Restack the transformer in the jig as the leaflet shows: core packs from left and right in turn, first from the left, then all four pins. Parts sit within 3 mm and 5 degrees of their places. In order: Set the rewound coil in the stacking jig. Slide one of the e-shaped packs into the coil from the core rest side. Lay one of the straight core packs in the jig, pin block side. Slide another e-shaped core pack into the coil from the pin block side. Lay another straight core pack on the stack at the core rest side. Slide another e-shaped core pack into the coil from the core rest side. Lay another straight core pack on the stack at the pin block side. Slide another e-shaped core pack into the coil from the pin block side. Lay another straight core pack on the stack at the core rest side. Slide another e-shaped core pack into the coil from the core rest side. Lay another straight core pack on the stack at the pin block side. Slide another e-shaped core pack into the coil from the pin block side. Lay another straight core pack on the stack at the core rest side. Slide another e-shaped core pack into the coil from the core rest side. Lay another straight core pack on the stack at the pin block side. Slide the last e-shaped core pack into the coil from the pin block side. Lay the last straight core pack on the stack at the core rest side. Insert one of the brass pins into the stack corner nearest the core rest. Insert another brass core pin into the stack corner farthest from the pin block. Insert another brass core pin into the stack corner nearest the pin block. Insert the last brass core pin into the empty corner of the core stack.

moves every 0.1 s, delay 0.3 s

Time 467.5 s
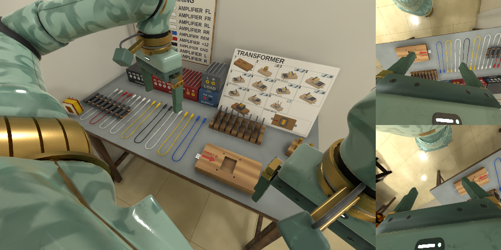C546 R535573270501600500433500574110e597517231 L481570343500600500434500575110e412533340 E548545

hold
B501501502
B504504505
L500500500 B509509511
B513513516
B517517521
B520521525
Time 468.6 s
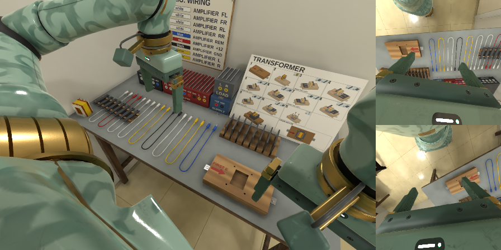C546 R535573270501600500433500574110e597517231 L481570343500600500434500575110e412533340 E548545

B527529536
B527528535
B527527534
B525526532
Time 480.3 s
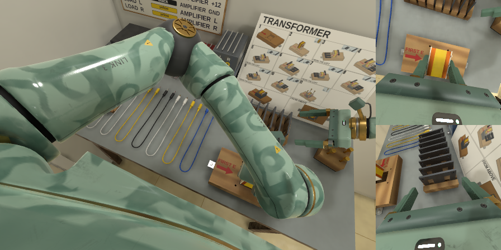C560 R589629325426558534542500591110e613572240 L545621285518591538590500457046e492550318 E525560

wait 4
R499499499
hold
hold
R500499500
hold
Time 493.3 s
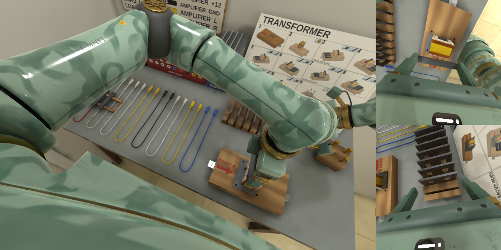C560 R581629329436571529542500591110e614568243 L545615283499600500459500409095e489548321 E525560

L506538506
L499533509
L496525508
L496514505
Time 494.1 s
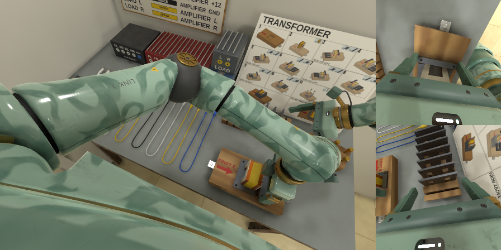C560 R581629329436571529542500591110e614568243 L555635280500600500457500410095e494562313 E525560

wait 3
R497503501 L499500500
R495507503 L498501501
R493511504 L497502501
R492512503 L497503501
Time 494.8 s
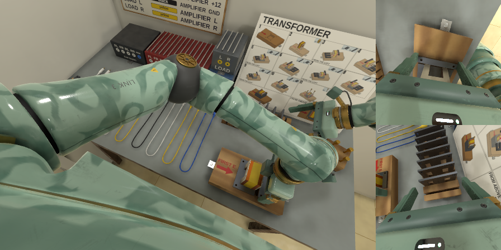C560 R581629329436571529542500591110e614568243 L555636280500600500457500410095e493562313 E525560

R494509502 L497503501
R496505501 L497502501
hold
L499500500
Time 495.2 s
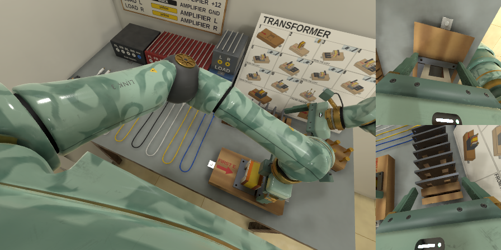C560 R578633331435571529542501591110e611570245 L554637281500600500457500410095e493563313 E525560

R500499500500500500475
hold
hold
hold
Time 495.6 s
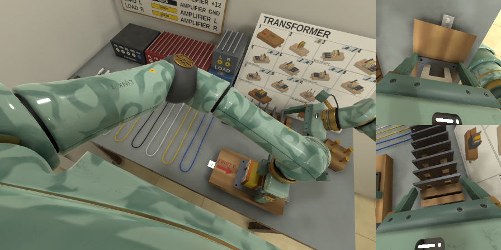C560 R577635331435570529542501591110e610571246 L553638281500600500457500410095e492564314 E525560

hold
hold
L499500500500500500515
hold
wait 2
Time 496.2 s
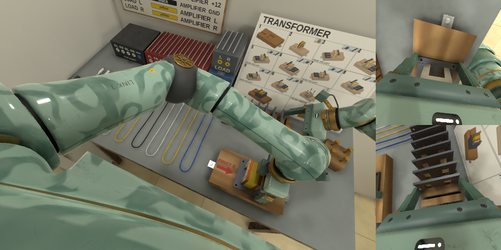C560 R577635331436571529542501591095e610571246 L553638281500600500457500410099e492564314 E525560

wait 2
R500496500 L500493500500499500500
R499491500 L498485500500497500500
R499482499 L494474503500492500500
R500473499500501501500 L488467506500484500500
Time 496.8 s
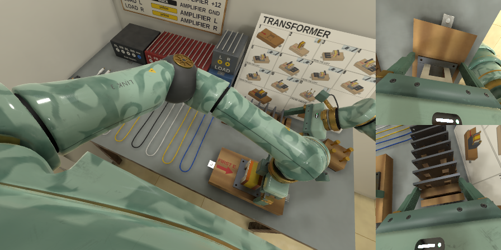C560 R577634331435571529542501591095e610570246 L553637281500600500457500410110e492563314 E525560

R500463500497504502500 L481467510500473500500
R500456500493508504500 L475471514499463501500
R500452500487514507500 L471476517499457501500
R500451499481520509500 L468481518500455501500
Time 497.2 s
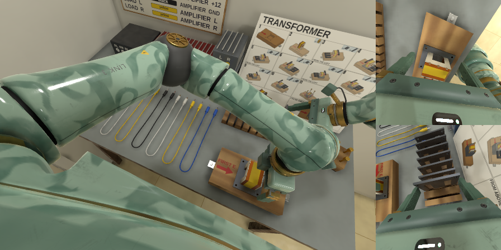C560 R577626331436570530543501590095e613567245 L549626283500600500474500403110e490556319 E525560

R500452496476526511500 L466485519500454501500
R499455492473529513500 L465488519500454501500
R497462485473530514500 L465490520500454501500
R494470477472531514500 L465492521500454501500
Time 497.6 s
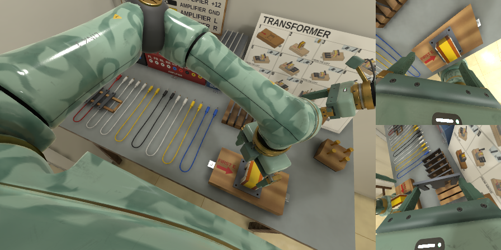C560 R578605331436571529563526573095e618558242 L537616291500600500537500407110e480544328 E525560

R492481468472531513500 L464494521500453501500
R489493462472530513500 L464495520500453501500
R487504459471531514500 L464496520500454501500
R486512459471531514500 L464498521500454501500
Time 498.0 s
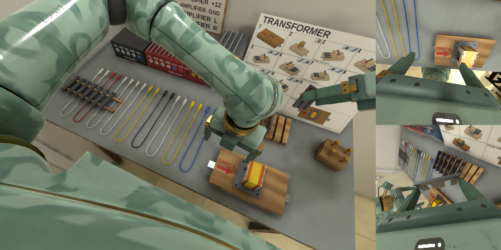C560 R576590323436570530576561521095e623550235 L522612299500600500588500452110e465535335 E525560

R486517460472530514500 L464499521500454501500
R486519462472530513500 L464499521500454501500
R487522463471531513500 L464499521500454501500
R487525465471531513500 L464500521500455501500
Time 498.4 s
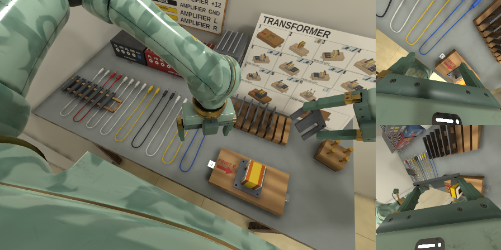C560 R571593306436570530558570459095e627549221 L506611309500600500598500520110e448529338 E525560

R488528467472531514500 L464501521500455501500
R489530469472531513500 L465502521501454501500
R490533473473529512500 L465502520501454501500
R492536477475527512500 L465502520500455500500e459505486
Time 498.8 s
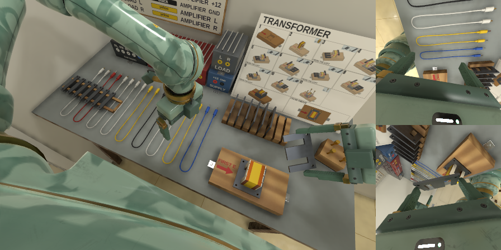C560 R565605289435570530508546411095e628551206 L489611319500600500555501583110e426525336 E525560

R493538484479522510500 L465503520500455500500e460511484
R494537490485516506500e497511505 L465504521500454501500e461515482
R495528495492509503500 L465504521500455501500e465512481
R496519499496504501500 L465505521500455501500e468513480
